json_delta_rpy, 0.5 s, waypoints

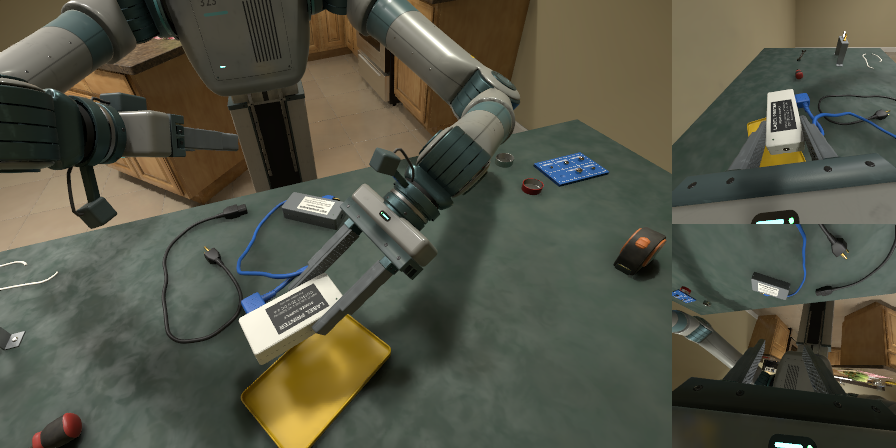R 516 -59 257, -73 42 -55, -45 -89 -9, 70. L 747 54 121, 29 -80 -52, -93 -37 6, 58. Camera 1026 78 516, -73 6 -68, 17 98 -9

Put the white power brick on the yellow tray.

{"right": {"position": {"x": 49.7, "y": 18.0, "z": -18.8}, "rotation": {"roll": -6.0, "pitch": -24.5, "yaw": 4.5}, "grip": 0.40}, "left": {"position": {"x": -11.1, "y": 0.1, "z": 20.8}, "rotation": {"roll": -1.0, "pitch": 1.0, "yaw": -3.9}, "grip": 0.37}}
